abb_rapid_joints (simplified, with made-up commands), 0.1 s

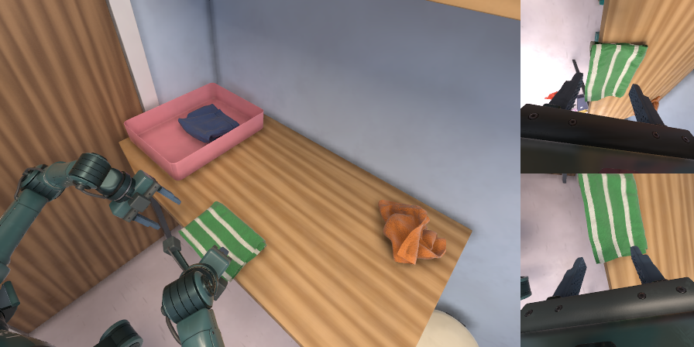R joints 121 45 -96 115 -82 63 -23, 465 -74 874, 46 41 -79, 87 0 50, 69. L joints 91 43 -57 112 -95 94 153, 470 125 879, 44 -30 -84, 88 0 47, 72. Torso joints 106. Base. Camera 328 -340 1475, 51 47 -72, 70 -72 2
T_ROB_R: MoveAbsJ [121.0,44.6,-95.6,114.5,-82.2,62.8,-22.8], v10, fine, tool0;
T_ROB_R: g_MoveTo 68.8;
T_ROB_L: MoveAbsJ [91.5,42.9,-57.1,112.3,-94.7,94.3,153.2], v10, fine, tool0;
T_ROB_L: g_MoveTo 71.7;
Set_torso [105.7];
Set_base [0.0,0.0,0.0];

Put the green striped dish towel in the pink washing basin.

T_ROB_R: MoveAbsJ [120.8,44.9,-96.3,116.1,-84.8,61.8,-21.5], v80, fine, tool0;
T_ROB_L: MoveAbsJ [90.5,43.9,-57.3,114.5,-96.4,93.1,153.7], v100, fine, tool0;
Set_base [0.1,0.0,0.0];
